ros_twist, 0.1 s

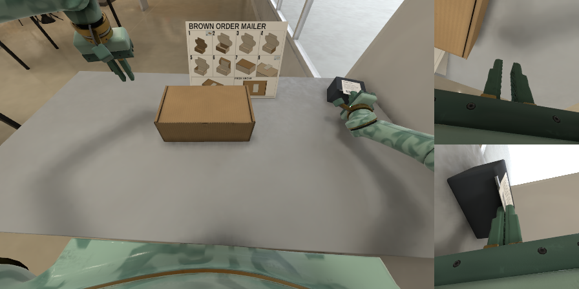R 728 -552 78, 94 -34 -9, 9 -3 100, 0. L 582 305 222, 23 7 -97, -28 96 0, 14. Base. Head 3 56. Camera 173 4 475, 56 3 -83, 5 -100 0

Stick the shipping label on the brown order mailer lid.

right_twist: {linear: {x: -0.004, y: -0.001, z: 0.002}, angular: {x: 0.00, y: 0.00, z: 0.00}}
right_gripper: {position: 0.000}
left_twist: {linear: {x: 0.000, y: 0.000, z: 0.000}, angular: {x: 0.00, y: 0.00, z: 0.00}}
left_gripper: {position: 0.014}
cmd_vel: {linear: {x: 0.000, y: 0.000}, angular: {z: 0.00}}
head: {pan: 0.00, tilt: 0.00}
